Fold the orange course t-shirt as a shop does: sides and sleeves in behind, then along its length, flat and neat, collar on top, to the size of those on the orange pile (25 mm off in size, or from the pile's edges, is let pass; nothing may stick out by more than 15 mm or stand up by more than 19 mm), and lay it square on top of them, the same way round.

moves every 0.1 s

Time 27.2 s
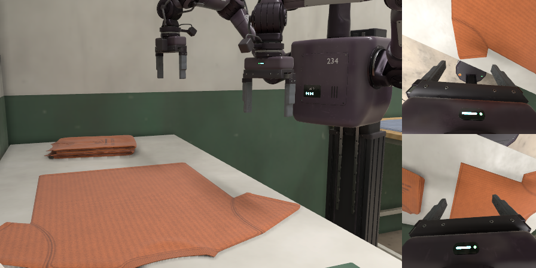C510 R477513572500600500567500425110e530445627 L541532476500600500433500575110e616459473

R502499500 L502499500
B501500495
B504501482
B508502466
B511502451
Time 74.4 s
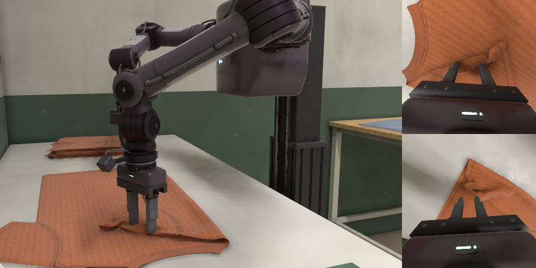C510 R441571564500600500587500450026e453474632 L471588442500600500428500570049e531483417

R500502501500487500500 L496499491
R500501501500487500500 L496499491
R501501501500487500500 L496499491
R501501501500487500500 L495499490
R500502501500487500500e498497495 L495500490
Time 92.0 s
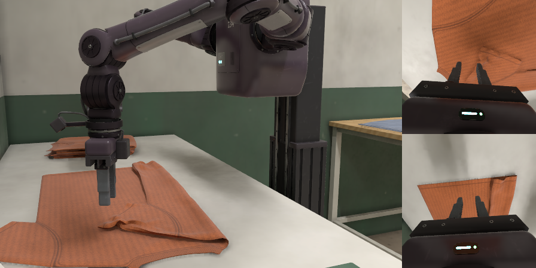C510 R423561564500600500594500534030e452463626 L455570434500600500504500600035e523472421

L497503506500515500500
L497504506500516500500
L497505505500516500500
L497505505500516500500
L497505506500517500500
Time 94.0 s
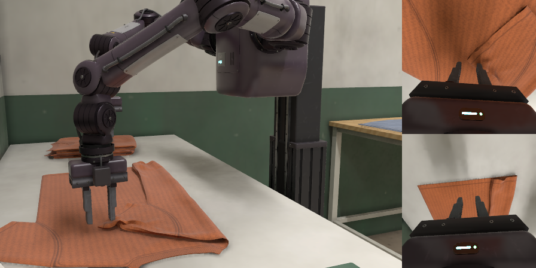C510 R423561564500600500594500534030e452463626 L449584442501600500590500543035e511475428

L500505500
L501507500
L501508501
L501508501
L501506500
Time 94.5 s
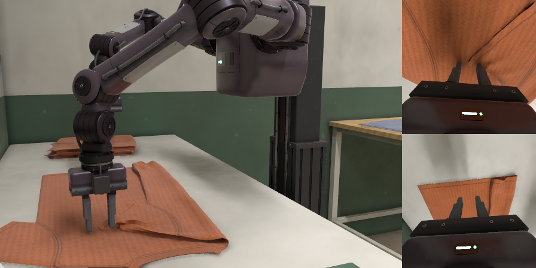C510 R423561564500600500594500534030e452463626 L449589442501600500591500542035e510477429

hold
hold
hold
L501499500500500501497
L501500500500500501496
L501500500500500500508
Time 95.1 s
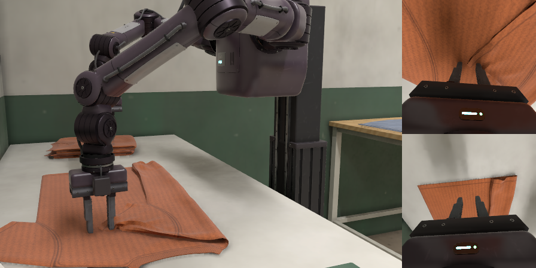C510 R423561564501600500594500534030e452463626 L449589442500600500591500542031e510478428

hold
hold
L502499501500500500497
hold
hold
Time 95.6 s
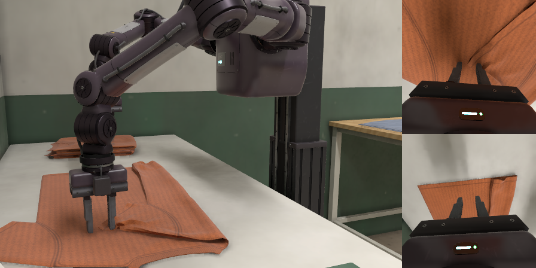C510 R423561564501600500594500534030e452463626 L449589442500600500591500542033e510478428

hold
hold
hold
L501500500500500500497
L501500500500500500508
L501499500500500500497
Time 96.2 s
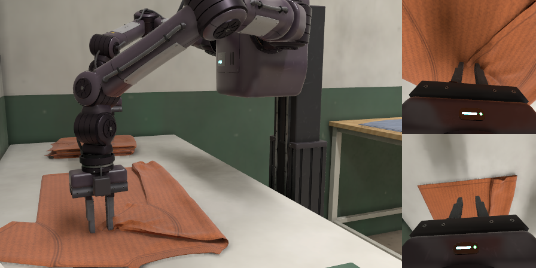C510 R423561564501600500594500534030e452463626 L449589442500600500591500542026e510478428

hold
hold
L502500501500500501508
L502500501500500501497
hold
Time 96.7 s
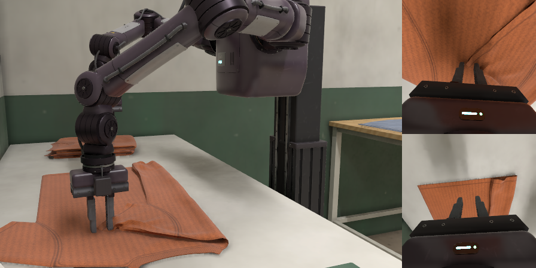C510 R423561564500600500594500534030e452463626 L449589442500600500591500542023e511478428

L501499500
hold
L501499500500500500497
hold
hold
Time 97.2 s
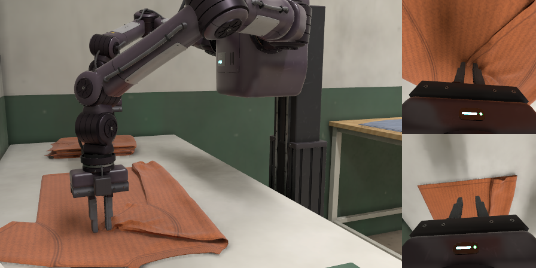C510 R423561564501600500594500534030e452463626 L449589442500600500591500542017e511478428

L501499500500500500497
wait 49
L501500501500500500497
L501500501500500500496
L502499500500500500508
L502499500
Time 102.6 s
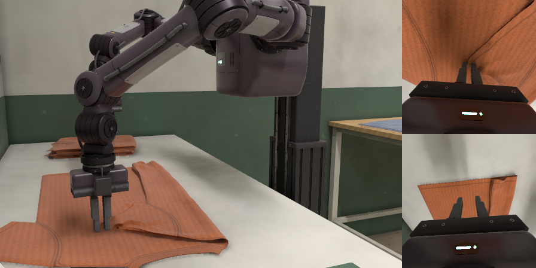C510 R423561564501600500594500534030e452463626 L450589442500600500591500542010e511478428

L501499500500500500497
hold
L501500501500500500497
hold
L501499500
